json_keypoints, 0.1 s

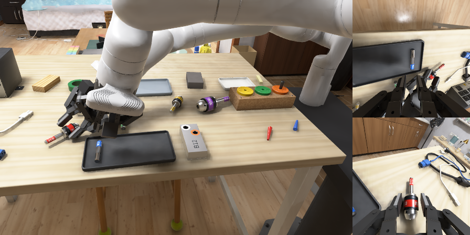R 938 91 31, 69 47 -55, 72 -57 40, 40. L 833 159 88, 31 -30 -90, 95 15 28, 22. Camera 707 609 413, -5 -83 -56, -100 3 5
{"right": {"points": [855.4, 34.3, 97.7, 916.6, 107.8, 19.3, 959.1, 73.6, 43.1]}, "left": {"points": [795.7, 194.8, 196.2, 853.0, 162.3, 93.6, 812.8, 156.1, 81.9]}}

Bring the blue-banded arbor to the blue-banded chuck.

{"right": {"points": [841.4, 22.8, 113.6, 899.5, 98.9, 33.5, 948.4, 59.5, 60.8]}, "left": {"points": [802.8, 189.7, 175.3, 858.4, 157.0, 72.2, 821.0, 151.3, 61.3]}}
